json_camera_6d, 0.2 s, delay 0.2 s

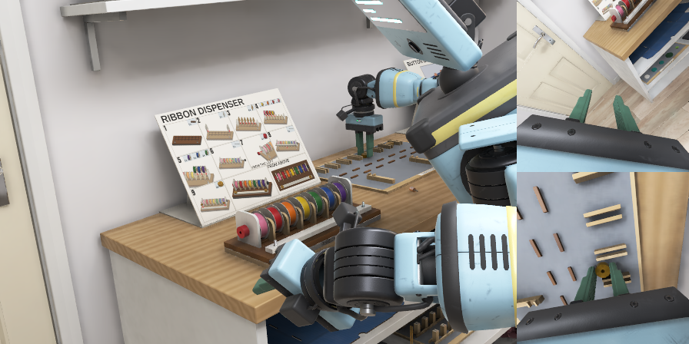R 336 -61 1909, 8 96 27, -68 -14 72, 25. L 24 163 790, -42 31 85, 76 63 14, 40. Base. Camera 523, -8 -96 -28
{"right": {"position": [0.336, -0.061, 1.909], "rotation": [-0.729, 0.243, -0.640, -0.679, -0.142, 0.720], "gripper": 0.025}, "left": {"position": [0.024, 0.163, 0.790], "rotation": [0.491, -0.712, 0.503, 0.765, 0.628, 0.143], "gripper": 0.040}, "base": [0.000, 0.000, 0.000]}

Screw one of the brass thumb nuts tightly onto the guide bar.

{"right": {"position": [0.332, -0.107, 1.896], "rotation": [-0.729, 0.243, -0.640, -0.679, -0.142, 0.720], "gripper": 0.012}, "left": {"position": [0.024, 0.163, 0.790], "rotation": [0.491, -0.712, 0.503, 0.765, 0.628, 0.143], "gripper": 0.040}, "base": [0.000, 0.000, 0.000]}
